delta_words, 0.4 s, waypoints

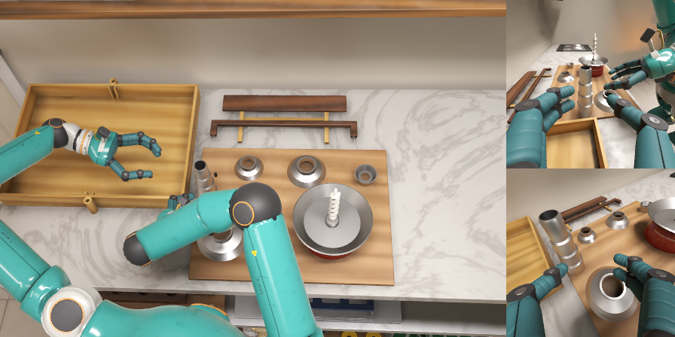R -202 1281 645, 45 58 68, 81 5 -58, 66, tips 0 -42 145, 12 41 146, -12 41 146. L -327 1231 743, 94 26 -22, -23 1 -97, 46, tips 0 32 145, 12 -31 146, -12 -31 146. Base. Camera 2282, -6 86 50, 100 7 0

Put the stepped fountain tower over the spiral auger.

R left 40 down 23 away 34 tipaway 4 ccw 3 tipright 6 open 1t500500500i500500500m500500500 L away 1 tipaway 0 open 1t500500500i500500500m500500500
